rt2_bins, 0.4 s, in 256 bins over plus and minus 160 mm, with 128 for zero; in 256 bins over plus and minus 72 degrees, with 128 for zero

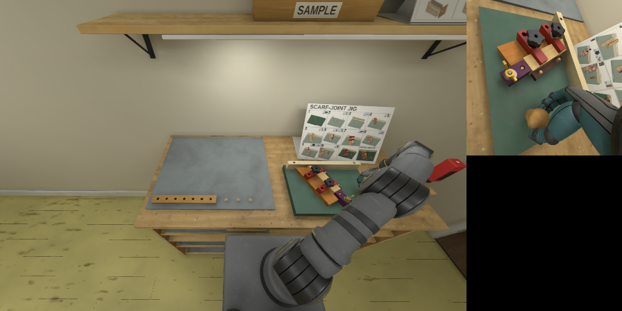R 349 -421 954, -43 -26 -86, 74 45 -50, 33, tips 12 15 105, 20 61 105, 5 61 105. Base. Head 0 49. Camera 17 158 1545, 66 0 -75, 0 -100 0

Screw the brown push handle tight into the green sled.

0 127 126 128 127 128 38 199 128 130 127 128 128 127 128 127 128 128 128 128 128 128
